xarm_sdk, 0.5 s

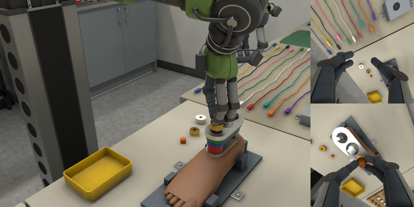R 613 -34 160, 7 -5 -100, 82 -57 8, 13, tips 0 -17 146, 12 14 147, -12 12 145. L 535 272 192, 0 0 -100, 84 -54 0, 40, tips 0 29 145, 12 -28 147, -12 -28 146. Base. Camera 866 -500 464, -60 65 -47, 75 66 -4
right.set_servo_cartesian([613.4, -34.3, 159.5, 175.3, 0.0, 55.4])
right.set_gripper_position(89)
right.move_thumb(0.0, -17.2, 145.8)
right.move_index(11.5, 14.2, 146.9)
right.move_middle(-11.5, 11.8, 145.3)
left.set_servo_cartesian([535.5, 272.0, 191.5, 179.8, -0.1, 57.1])
left.set_gripper_position(272)
left.move_thumb(0.0, 29.3, 145.4)
left.move_index(11.5, -28.1, 146.7)
left.move_middle(-11.5, -28.3, 146.4)
base.move(0.0, 0.0, 0.0)

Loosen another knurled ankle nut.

right.set_servo_cartesian([611.1, -35.3, 152.2, 176.4, 0.1, 127.7])
right.set_gripper_position(85)
right.move_thumb(0.0, -14.1, 144.9)
right.move_index(11.5, 14.8, 147.1)
right.move_middle(-11.5, 18.3, 149.2)
left.set_servo_cartesian([536.3, 272.2, 191.0, 179.9, 0.0, 57.1])
left.set_gripper_position(275)
left.move_thumb(0.0, 29.4, 145.3)
left.move_index(11.5, -28.7, 146.0)
left.move_middle(-11.5, -29.0, 146.3)
base.move(0.1, -0.1, 0.0)
